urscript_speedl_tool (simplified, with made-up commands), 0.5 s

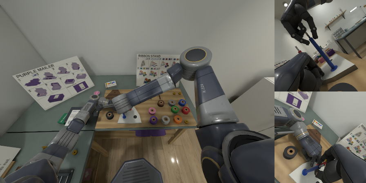R -96 507 322, 1 100 0, -22 0 98, 6, tips 14 32 124, 15 61 125, 7 44 65, -10 41 57, -22 41 52. L -92 616 365, 65 76 -7, -75 65 9, 0, tips 21 -44 80, 17 -48 125, 6 -44 75, -10 -40 66, -23 -38 59. Base. Camera 644, 0 73 68, 100 0 0

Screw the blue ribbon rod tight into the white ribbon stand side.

right: speedl(in_tool([-0.001, -0.003, 0.001, 0.00, 0.01, -1.49]), a=5)
right: rq_move(235)
right: set_thumb([0.000, 0.000, 0.000])
right: set_index([0.000, 0.000, 0.000])
right: set_middle([0.000, -0.002, 0.013])
right: set_ring([0.000, 0.000, 0.006])
right: set_little([0.002, -0.002, 0.008])
left: speedl(in_tool([0.000, -0.001, 0.001, 0.00, 0.00, 0.00]), a=5)
left: rq_move(255)
left: set_thumb([0.000, 0.000, 0.000])
left: set_index([0.000, 0.000, 0.000])
left: set_middle([0.000, 0.000, 0.000])
left: set_ring([0.000, 0.000, 0.000])
left: set_little([0.000, 0.000, 0.000])
set_base([0.000, 0.000, 0.000])
